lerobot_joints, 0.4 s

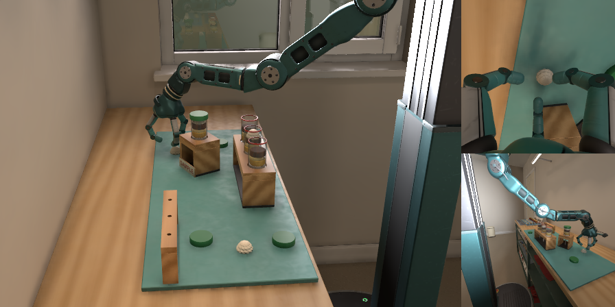R joints 27 43 49 11 -53 162, 611 -251 51, 0 0 -100, -98 22 0, 52, tips 0 -34 139, 30 17 139, -30 17 139. Torso joints 741. Base. Camera 599 1333 703, -10 -91 -40, -99 11 0
{"j1.pos": 26.9, "j2.pos": 42.7, "j3.pos": 49.1, "j4.pos": 11.1, "j5.pos": -53.5, "j6.pos": 162.3, "grip.pos": 35, "thumb_x.pos": 0.0, "thumb_y.pos": -33.9, "thumb_z.pos": 138.9, "index_x.pos": 29.7, "index_y.pos": 17.2, "index_z.pos": 139.1, "middle_x.pos": -29.6, "middle_y.pos": 17.1, "middle_z.pos": 139.1, "t1.pos": 740.9, "forward.pos": 0.0, "left.pos": 0.0, "turn_left.pos": 0.0}

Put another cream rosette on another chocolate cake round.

{"j1.pos": 27.0, "j2.pos": 43.9, "j3.pos": 40.8, "j4.pos": 12.8, "j5.pos": -46.1, "j6.pos": 160.1, "grip.pos": 35, "thumb_x.pos": 0.0, "thumb_y.pos": -33.8, "thumb_z.pos": 139.0, "index_x.pos": 29.7, "index_y.pos": 17.0, "index_z.pos": 139.2, "middle_x.pos": -29.7, "middle_y.pos": 17.0, "middle_z.pos": 139.2, "t1.pos": 740.9, "forward.pos": 0.0, "left.pos": 0.0, "turn_left.pos": 0.0}
